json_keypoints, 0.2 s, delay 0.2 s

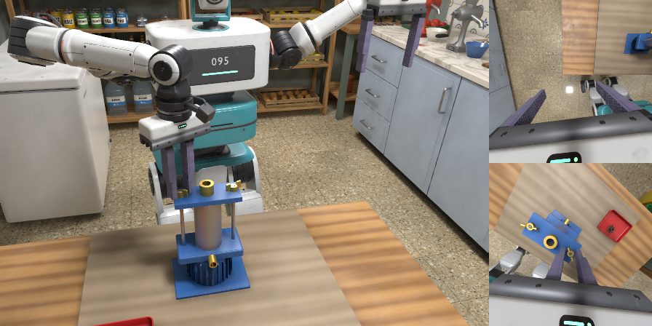R 474 -196 262, 0 0 -100, 32 -95 0, 27. L 380 347 448, 0 0 -100, 0 -100 0, 128. Base. Camera 1165 -334 732, -80 32 -50, 36 93 2
{"right": {"points": [473.4, -195.7, 382.4, 466.0, -174.0, 262.4, 481.1, -218.0, 262.5]}, "left": {"points": [379.7, 347.0, 567.9, 379.6, 272.9, 447.9, 379.6, 420.9, 447.8]}, "base": [0.0, 0.0, 0.000]}

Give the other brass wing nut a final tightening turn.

{"right": {"points": [474.2, -193.9, 406.4, 463.5, -165.8, 286.4, 485.0, -222.4, 286.5]}}
